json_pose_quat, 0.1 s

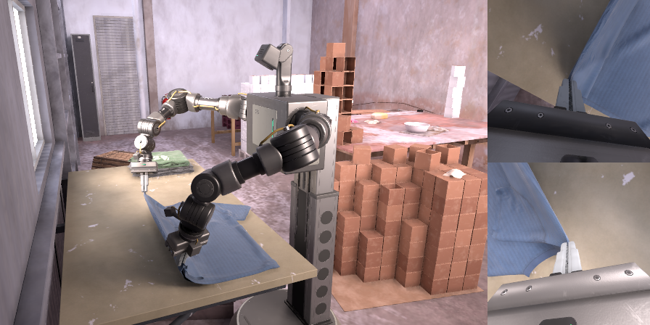R 574 -291 895, 15 45 -88, 95 -31 0, 2. L 579 365 894, 14 -45 -88, -95 -30 0, 3. Base. Camera 801 1340 1467, -38 -88 -27, -92 40 0
{"right": {"position": [0.574, -0.291, 0.895], "rotation": [0.142, -0.787, -0.568, -0.196], "gripper": 0.002}, "left": {"position": [0.579, 0.365, 0.894], "rotation": [0.143, 0.784, -0.572, 0.195], "gripper": 0.003}, "base": [0.000, 0.000, 0.000]}

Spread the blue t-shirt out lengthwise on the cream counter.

{"right": {"position": [0.577, -0.291, 0.892], "rotation": [0.141, -0.787, -0.568, -0.196], "gripper": 0.000}, "left": {"position": [0.583, 0.366, 0.892], "gripper": 0.000}}
